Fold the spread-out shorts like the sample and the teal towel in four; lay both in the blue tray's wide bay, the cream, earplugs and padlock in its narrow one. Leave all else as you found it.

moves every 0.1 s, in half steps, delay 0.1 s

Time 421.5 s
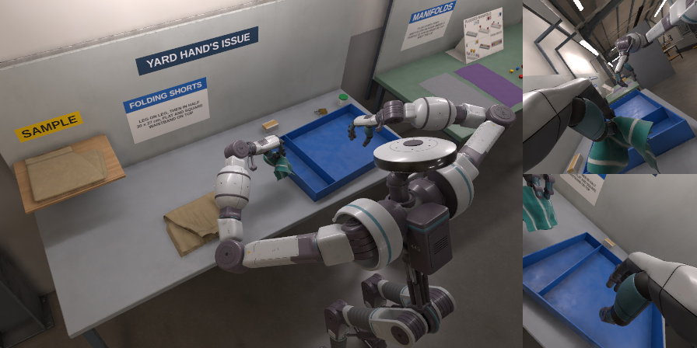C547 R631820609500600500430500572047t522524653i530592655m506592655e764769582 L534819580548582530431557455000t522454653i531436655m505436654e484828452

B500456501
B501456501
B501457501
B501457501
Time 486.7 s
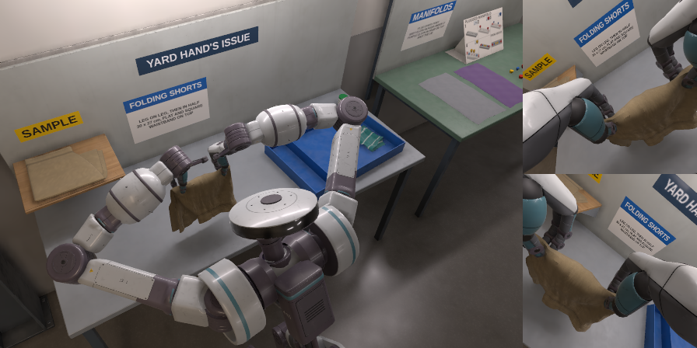C547 R469792529507599491439512578003t519546653i525569654m506570654e591737550 L430792504507599490551488415004t523453652i531429654m506428653e362771410

hold
hold
hold
hold
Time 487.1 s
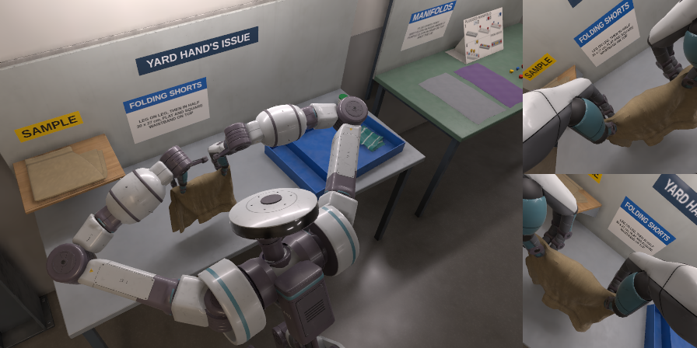C547 R469792529507599491439512578003t519546653i525569654m506570654e591737550 L430792504507599490551488415004t523453652i531429654m506428653e362771410

hold
hold
hold
hold
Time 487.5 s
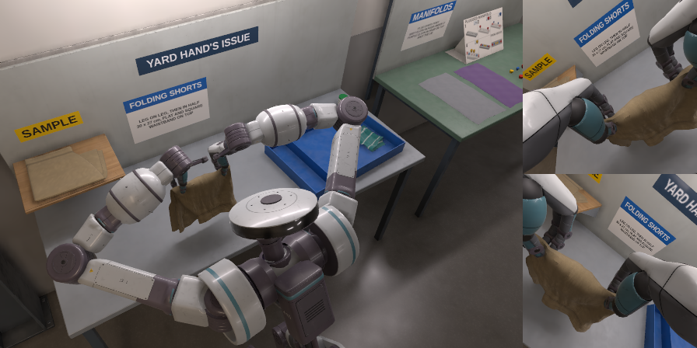C547 R469792529507599491439512578003t519546653i525569654m506570654e591737550 L430792504507599490551488415004t523453652i531429654m506428653e362771410

hold
hold
hold
hold
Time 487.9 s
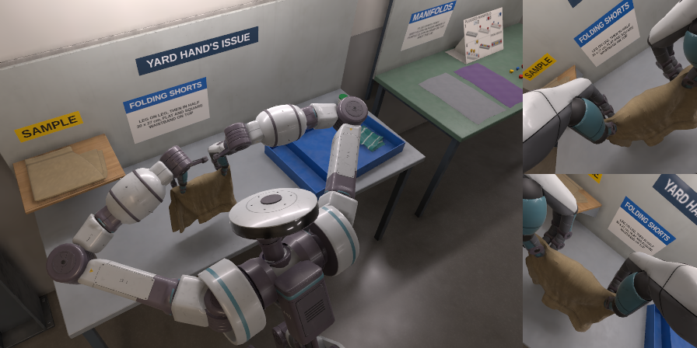C547 R469792529507599491439512578003t519546653i525569654m506570654e591737550 L430792504507599490551488415004t523453652i531429654m506428653e362771410

hold
hold
hold
hold
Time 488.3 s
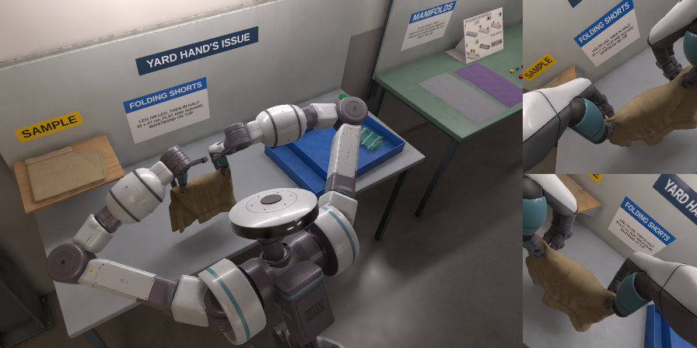C547 R469792529507599491439512578003t519546653i525569654m506570654e591737550 L430792504507599490551488415004t523453652i531429654m506428653e362771410

hold
hold
hold
B500499500
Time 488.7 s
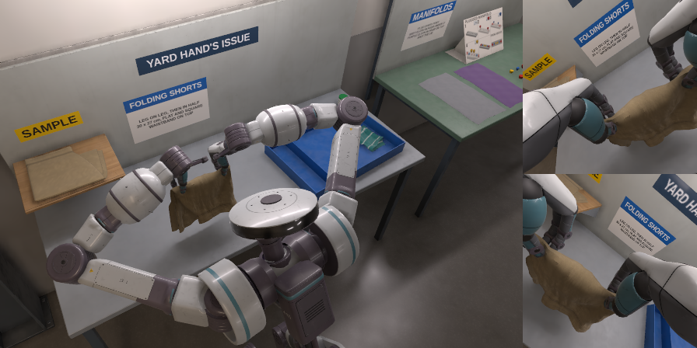C547 R469792529507599491439512578003t519546653i525569654m506570654e591737550 L430792504507599490551488415004t523453652i531429654m506428653e362771410

B499497500
B499494500
B498492500
B498491500
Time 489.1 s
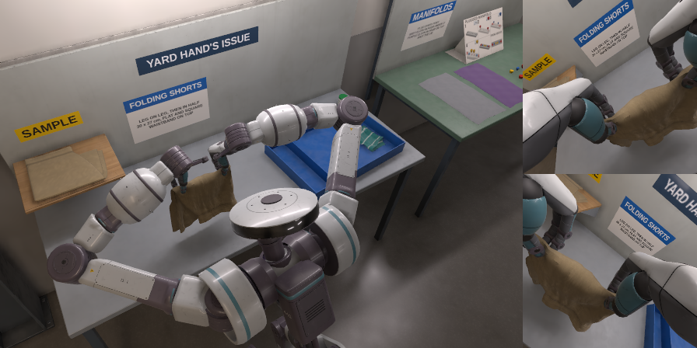C547 R469792530507599491439512578003t519546653i525569654m506570654e592737550 L430792505507599490551488415004t523453652i531429654m506428653e363771410

B497489500
R500498500 B497487500
B496485500
B496484500
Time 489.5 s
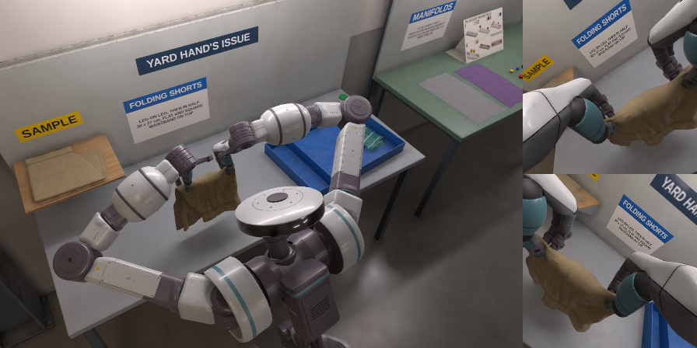C547 R474792531507599491439512578003t519546653i525569654m506570654e596737552 L435792506507599490551488415004t523453652i531429654m506428653e367771412

B495482500
B495480500
B494478500
B494477500
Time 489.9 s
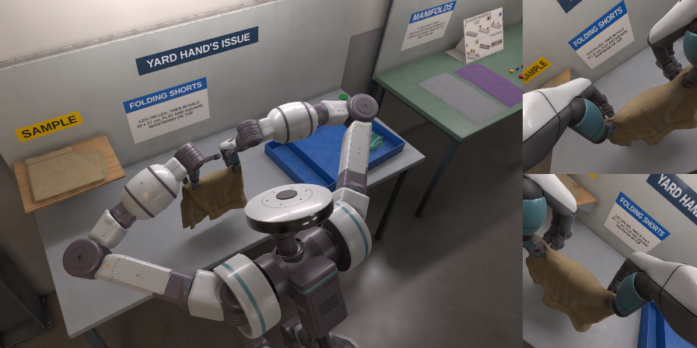C547 R480792534507599491439512578003t519546653i525569654m506570654e603737554 L441792509507599490551488415004t523453652i531429654m506428653e374771414

B494475500
B494473500
B493472500
B492471500
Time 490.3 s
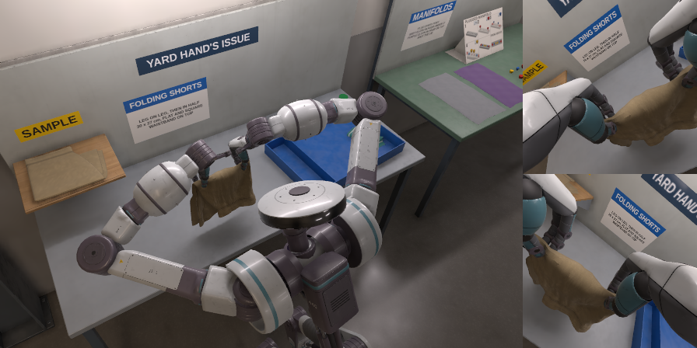C547 R490792538507599491439511578003t519546653i525569654m506570654e613737558 L451792513507599490551488415004t523453652i531429654m506428653e384771418

B492469500
B492467501
B492466501
B491465500
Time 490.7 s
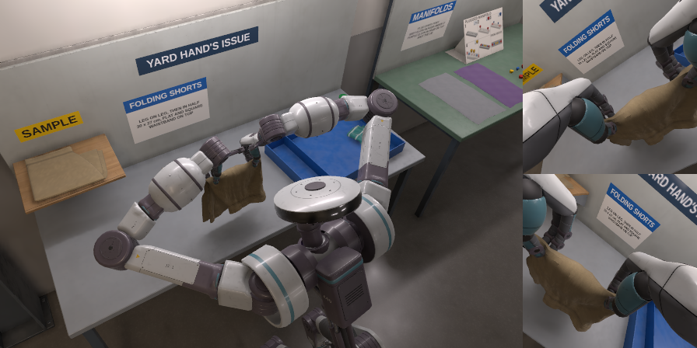C547 R502792542507599491439511578003t519546653i525569654m506570654e624737562 L463792517507599490551488415004t523453652i531429654m506428653e395771422

B491464500
B490463500
B490462500
B490461500
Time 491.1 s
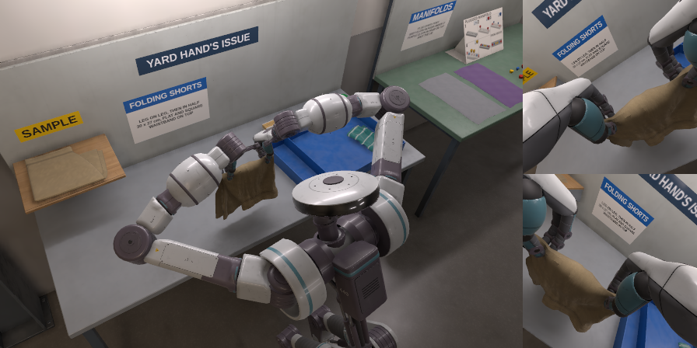C547 R515792548507599491439512578003t519546653i525569654m506570654e638737568 L476792522507599490551488415004t523453652i531429654m506428653e409771427

B490460500
B490459500
B490458500
B490457500
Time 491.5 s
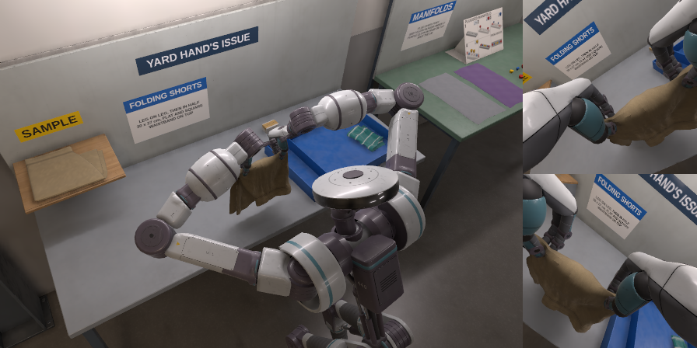C547 R530792554507599491439512578003t519546653i525569654m506570654e653737574 L491792528507599490551488415004t523453652i531429654m506428653e424771433

B489457500
B489456500
B489456500
B489456500
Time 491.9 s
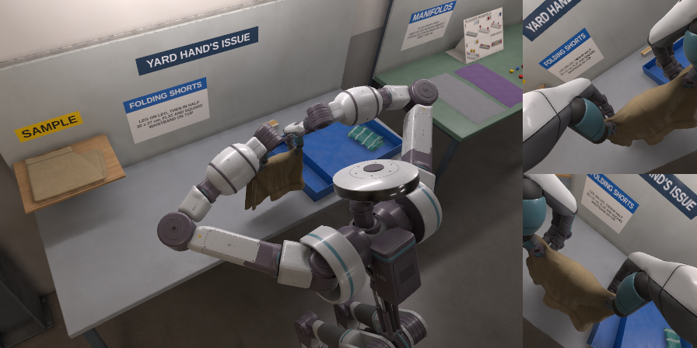C547 R547792560507599491439512578003t519546653i525569654m506570654e670737580 L508792535507599490551488415004t523453652i531429654m506428653e441771440

B488456500
B488455501
B489455501
B489455500
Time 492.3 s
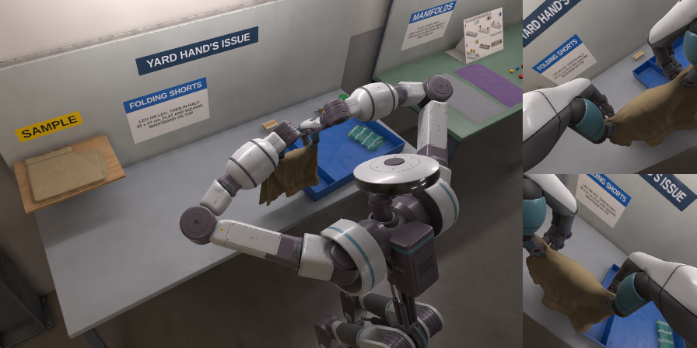C547 R564792567507599491439512578003t519546653i525569654m506570654e687737587 L525792541507599490551488415004t523453652i531429654m506428653e458771447

B489455500
B489455500
B489456500
B489456500
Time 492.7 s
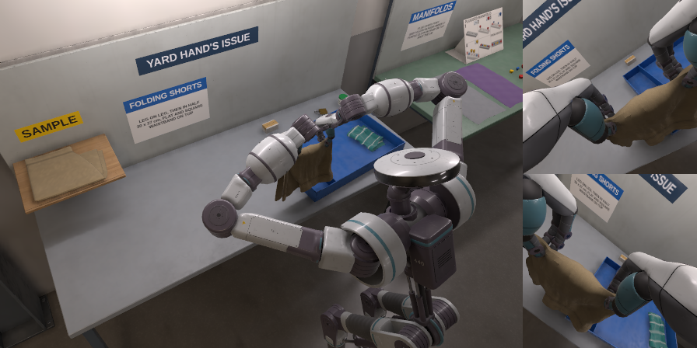C547 R581792574507599491439512578003t519546653i525569654m506570654e704737594 L542792548507599490551488415004t523453652i531429654m506428653e475771453

B489456500
B489457500
B489458500
B489458500
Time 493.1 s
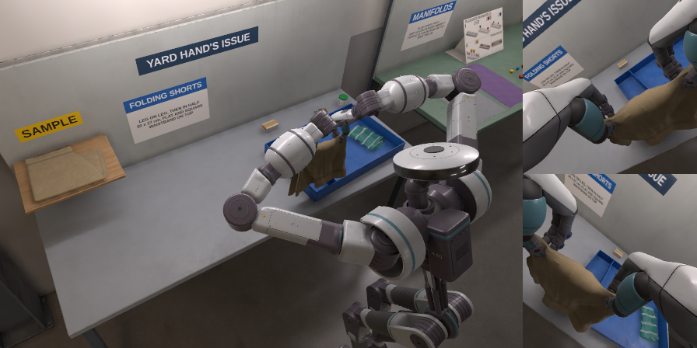C547 R598792580507599491439511578003t519546653i525569654m506570654e720737601 L559792555507599490551488415004t523453652i531429654m506428653e492771460

B490458500
B490459500
B490461500
B490462500
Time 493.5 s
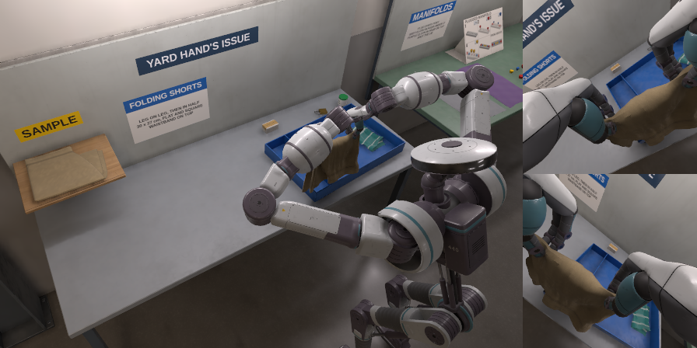C547 R614792586507599491439511578003t519546653i525569654m506570654e736737607 L575792561507599490551488415004t523453652i531429654m506428653e508771466

B490463500
B491463501
B491464501
B492466500
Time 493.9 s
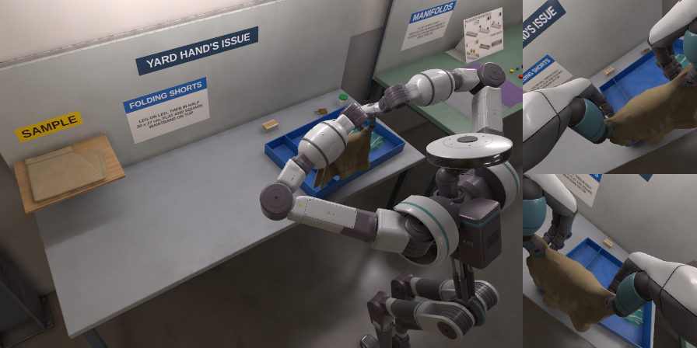C547 R628792592507599491439511578003t519546653i525569654m506570654e751737612 L589792567507599490551488415004t523453652i531429654m506428653e522771472

B492467500
B492469500
B492470500
B493471500
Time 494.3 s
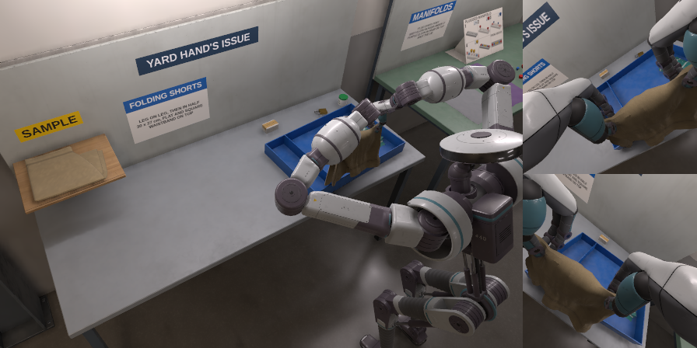C547 R641792597507599491439512578003t519546653i525569654m506570654e763737618 L602792572507599490552488415004t523453652i531429654m506428653e535771477

B493473500
B494474500
B494476500
B494478500
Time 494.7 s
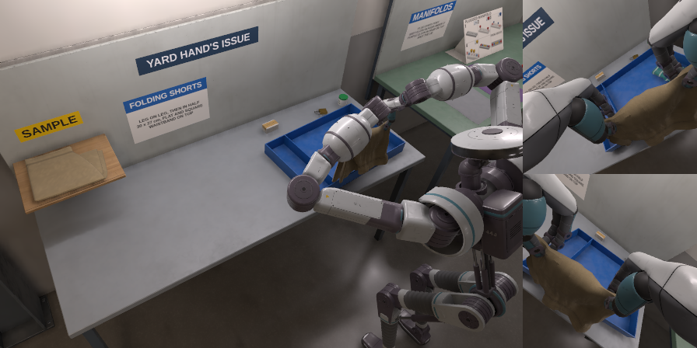C547 R652792601507599491439512578003t519546653i525569654m506570654e774737622 L613792576506599490552488415004t523453652i531429654m506428653e545771481

B494480500
B495481500
B496483500
B497485500
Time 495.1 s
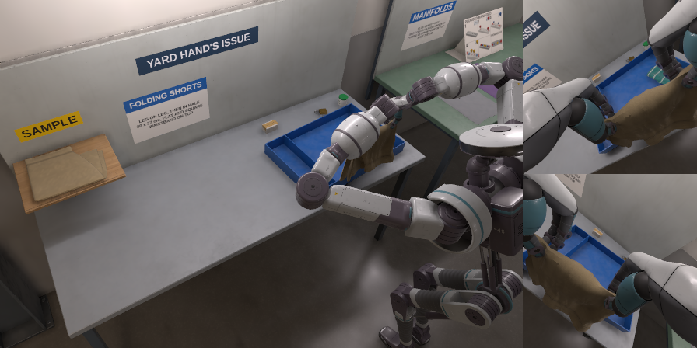C547 R660792604507599491439511578003t519546653i525569654m506570654e782737625 L621792579507599490552488415004t523453652i531429654m506428653e554771484

B497487500
B497488500
B497490500
B498492500
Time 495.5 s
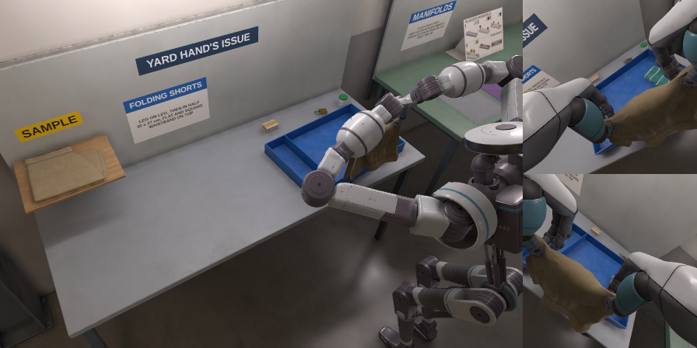C547 R665792607507599491439512578003t519546653i525569654m506570654e787737627 L626792581507599490552488415004t523453652i531429654m506428653e559771486

B499494500
hold
B499498500
hold
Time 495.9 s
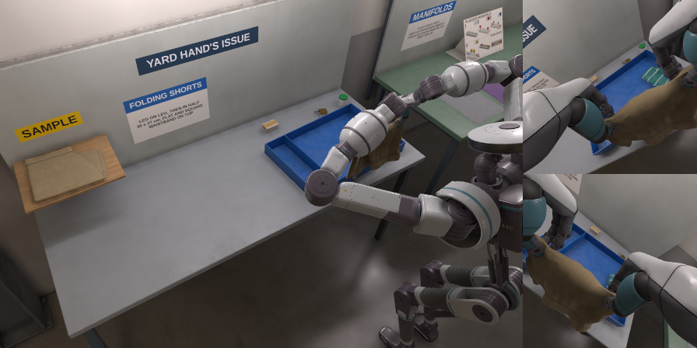C547 R667792608507599491439511578003t519546653i525569654m506570654e790737628 L628792582506599490552488415004t523453652i531429654m506428653e561771487

hold
L501498499
hold
hold
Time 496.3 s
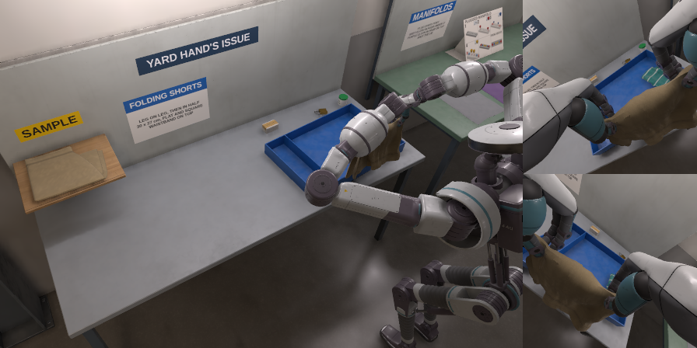C547 R668792607507599491439511578003t519546653i525569654m506570654e790737628 L629792582507599490552488415004t523453652i531429654m506428653e562771487

hold
hold
hold
hold
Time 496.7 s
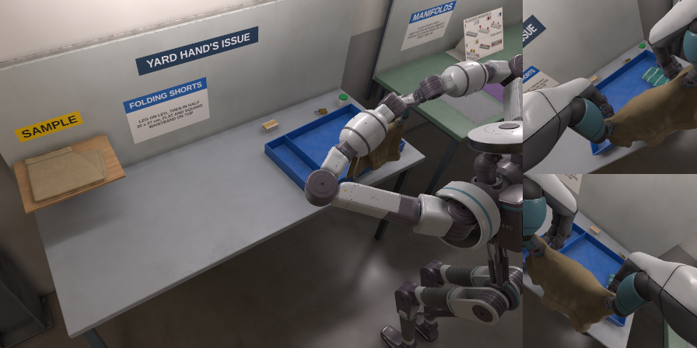C547 R667792608507599491439512578003t519546653i525569654m506570654e790737628 L628792582507599490552488415004t523453652i531429654m506428653e562771487

hold
hold
hold
hold
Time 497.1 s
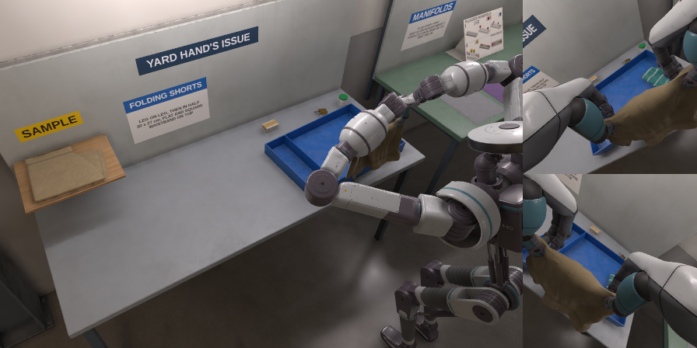C547 R667792608507599491439512578003t519546653i525569654m506570654e790737628 L628792582507599490552488415004t523453652i531429654m506428653e562771487

hold
hold
hold
hold
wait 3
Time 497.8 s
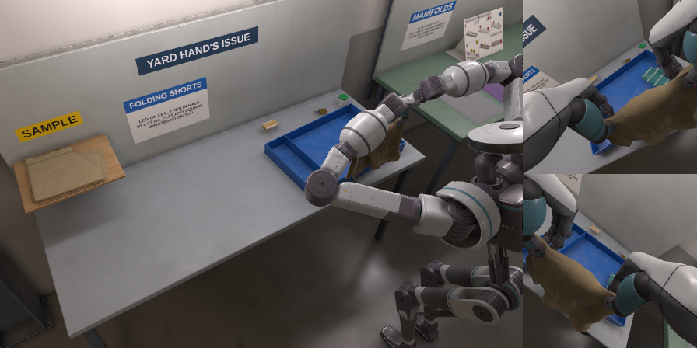C547 R667792608507599491439512578003t519546653i525569654m506570654e790737628 L628792582507599490552488415004t523453652i531429654m506428653e562771487

hold
R507502490 L509502489
R515506478 L515506478
R520510471 L518510472
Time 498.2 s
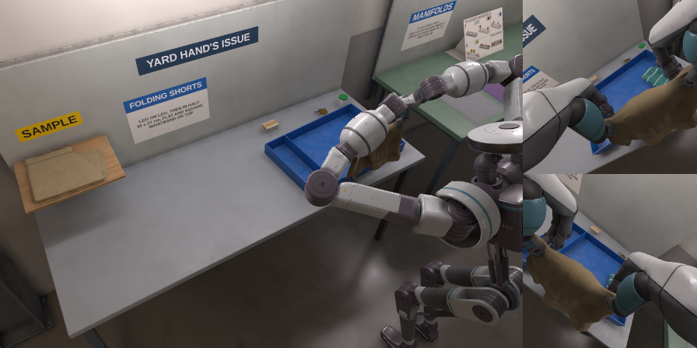C547 R668793606507599491439512578003t519546653i525569654m506570654e790737628 L629793581507599490552488415004t523453652i531429654m506428653e562771487

R518512472 L518512472
R515514478 L517514477
R513516482 L511516482
R507520490 L506520489
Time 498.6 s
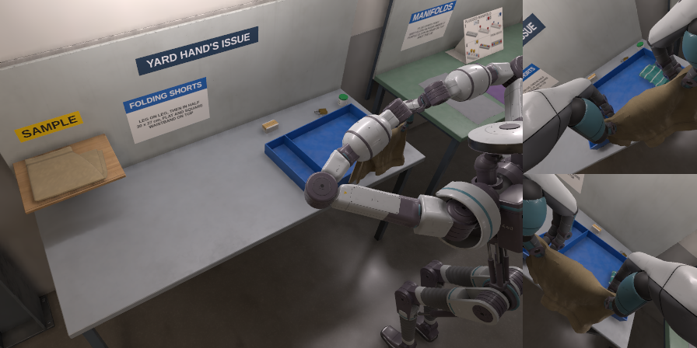C547 R672795601507599491439511578003t519546653i525569654m506570654e792738628 L633795576506599490552488415004t523453652i531429654m506428653e561772485

R503524494 L502524496
R499530501499500499500e497504503 L499530501499500499500
R495534507e496508504 L494534505
R491538511499500499500 L493540510499500499500
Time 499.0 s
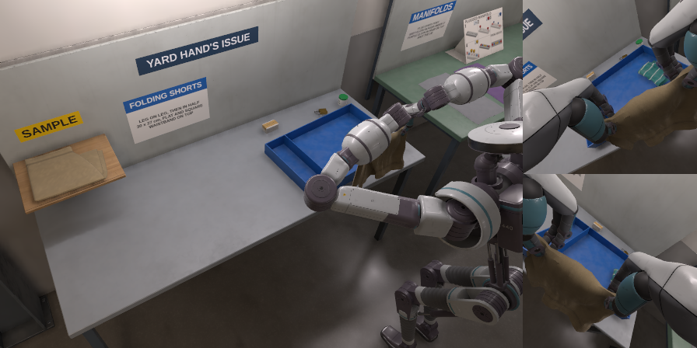C547 R672800601507599490439512578003t519546653i525569654m506570654e792739628 L633801575507599490552488415004t523453652i531429654m506428653e561775484

R490540512 L491540514499500499500
R489536515499500499500 L489536515
R488530516497500500500 L488530516497500500500e500510500
R485522519497500500500 L485522519
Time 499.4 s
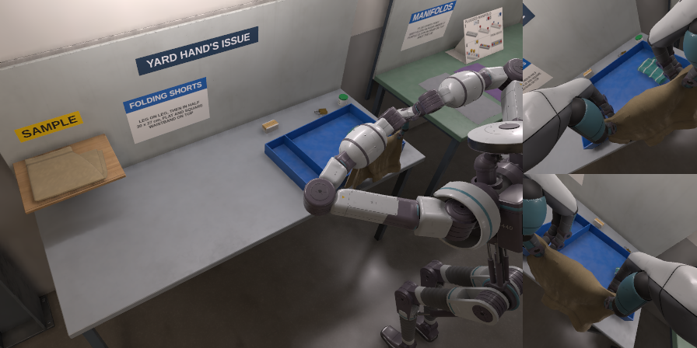C547 R670808603508599489439514578003t519546653i525569654m506570654e790743630 L631808578508599488551486415004t523453652i531429654m506428653e561779484

R483518523499500499500 L482518525499500499500
R479516530499500499500 L478516529497500497500
R475516534499500499500e483504505 L475516534
R471514540497500500500 L471514540499500499500
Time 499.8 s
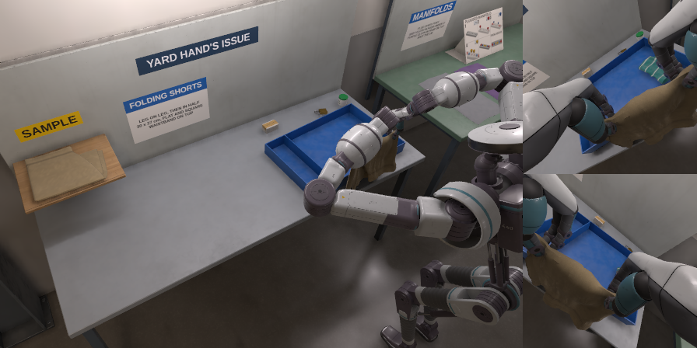C547 R666812608509599488439515578003t519546653i525569654m506570654e787745631 L627812583509599486551484416004t523453652i531429654m506428653e561781484

R470512541497500500500 L470514541499500499500
R470512541497500497500 L469512543499500499500
R469512543 L468512545499500499500
R467514544499500499500 L468512545499500499500e505500517
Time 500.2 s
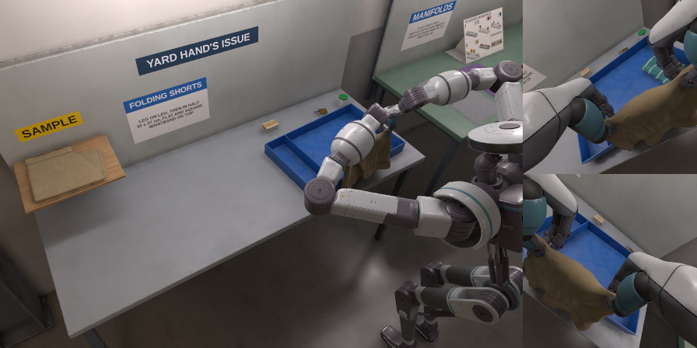C547 R661815616511598486439518577003t519546653i525569654m506570654e783747633 L622815591510598485551482416004t523453652i531429654m506428653e562783487

R468516545497500500500 L469516543499500499500
R470518541496500498500e474504505 L470516541499500499500
R471518540 L471520540497500497500
R470518538497502497500 L470520538496500498500
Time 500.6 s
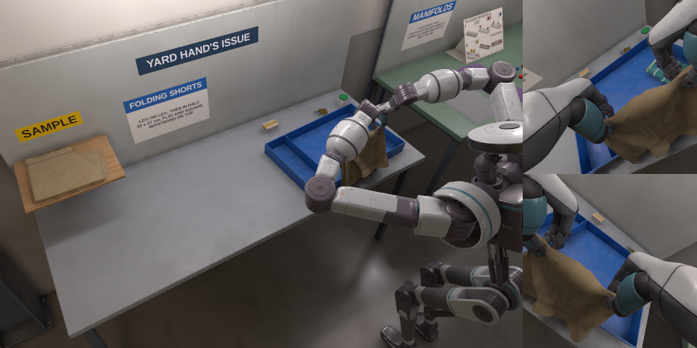C547 R654818625512598483439521577003t519546653i525569654m506570654e778749634 L615818600512598483551479416004t523453652i531429654m506428653e563784490

R470520538496500498500 L470522538496500498500
R470522541494500497500 L470522541497500497500
R471524543 L470522541496500496500
R471522540497500497500 L470522541e509502524
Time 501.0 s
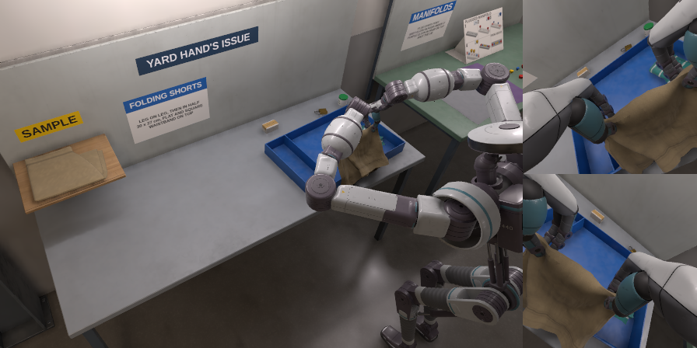C547 R648822633514597480440525576003t519546653i525569654m506570654e772751635 L610823607514597479550475417004t523453652i531429654m506429653e564786495

R472524537497500497500 L470522538496500498500
R472524537494500497500e465508503 L473522539496500498500
R470526538494500497500 L473524539496500496500
R473526539 L472526537497500497500
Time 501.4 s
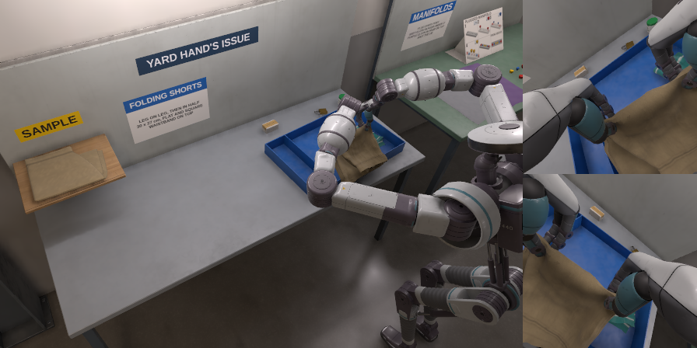C547 R643827640517596477440529575003t519546653i525569654m506570654e765754636 L604827615516596476549471418004t523454652i531429654m506429653e566787500

R473530536497500497500 L472528537496500498500t503470487
R473526536496500498500 L473528536496500498500
R475528534496500498500 L476528536497500497500
R476530536497502497500 L476530533497500497500
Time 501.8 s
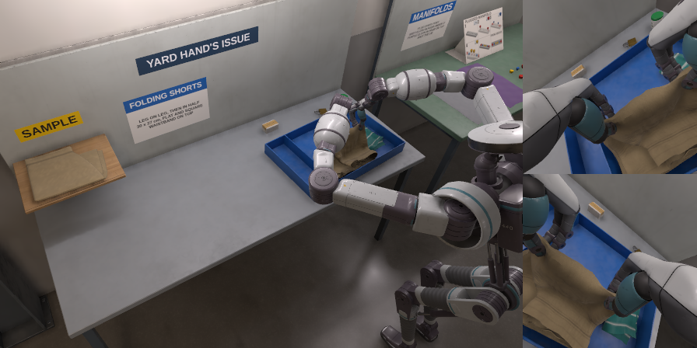C547 R637833648519595473441532574003t519546653i525569654m506570653e758757636 L598833622518594472548467419004t523453652i531429654m506429653e569789506

R476530533497500497500 L476528533
R476530530497500497500 L476530533496500498500
R477530532496500498500 L476532530e514504527
R478530529496500498500 L479530530497500497500e514502527
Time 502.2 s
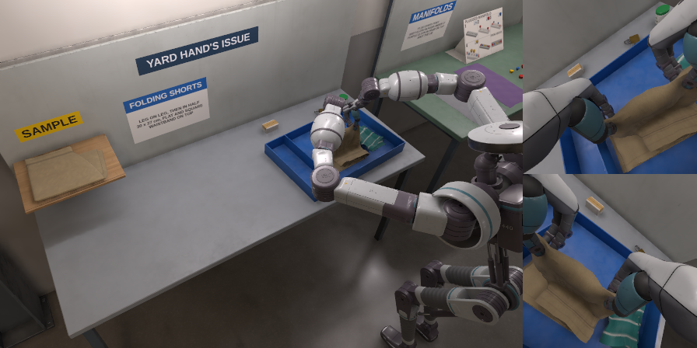C547 R633838654521593471442535573003t519546653i525569654m506570653e751761636 L594839629520593470548464420004t523453652i531429654m506429653e572792511

R479532530 L478530529499500499500
R478530526499500499500 L479530527497500497500
R481532526497500497500 L481530526496500498500
R482530525497500497500 L481530526
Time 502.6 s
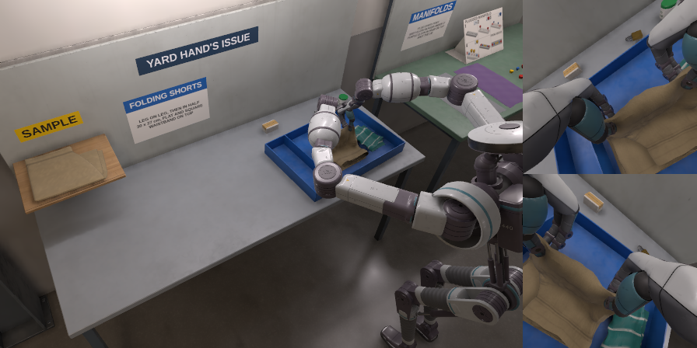C547 R628845660522592469442538572003t520546653i525569654m506570653e744766636 L589845634522592467547461421004t523453652i531429654m506429653e575793517

R482528525 L483530526
R483528523499500499500 L482530522500500500500
R482526522 L485528522499500499500
R485528522e473514495 L484526521
